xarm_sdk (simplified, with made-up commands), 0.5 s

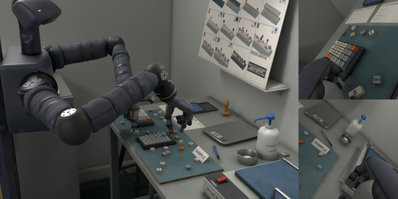R 506 -344 223, -9 -1 -100, 97 21 -9, 12, tips 15 28 124, 15 66 126, 6 43 74, -10 40 66, -21 39 60. L 448 83 43, 0 2 -100, -34 -94 -2, 12, tips 15 -28 124, 15 -66 125, 6 -44 74, -10 -40 66, -21 -39 60. Base. Camera 143 -1485 793, 21 91 -36, 97 -23 1
right.set_servo_cartesian([506.0, -343.5, 222.9, -174.8, -0.3, 102.3])
right.set_gripper_position(102)
right.move_thumb(15.4, 28.0, 124.4)
right.move_index(14.8, 65.7, 125.6)
right.move_middle(6.2, 43.4, 74.3)
right.move_ring(-9.7, 40.4, 66.4)
right.move_little(-20.9, 39.4, 59.9)
left.set_servo_cartesian([448.1, 83.0, 42.8, -178.7, 0.3, -20.1])
left.set_gripper_position(103)
left.move_thumb(14.7, -28.2, 124.4)
left.move_index(15.4, -65.9, 125.5)
left.move_middle(6.3, -43.7, 73.9)
left.move_ring(-9.5, -40.1, 65.6)
left.move_little(-21.3, -39.0, 59.9)
base.move(0.0, 0.0, 0.0)

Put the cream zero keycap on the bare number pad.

right.set_servo_cartesian([506.1, -344.0, 222.5, -174.9, -0.3, 102.3])
right.set_gripper_position(96)
right.move_thumb(15.3, 28.3, 124.5)
right.move_index(14.5, 65.5, 125.5)
right.move_middle(6.1, 43.5, 74.6)
right.move_ring(-9.8, 40.4, 66.6)
right.move_little(-20.7, 39.4, 60.0)
left.set_servo_cartesian([447.9, 82.6, 28.5, -178.7, 0.6, -20.2])
left.set_gripper_position(67)
left.move_thumb(14.7, -32.2, 124.4)
left.move_index(15.4, -61.9, 125.5)
left.move_middle(6.1, -43.3, 73.2)
left.move_ring(-9.6, -40.2, 65.2)
left.move_little(-21.0, -38.8, 60.3)
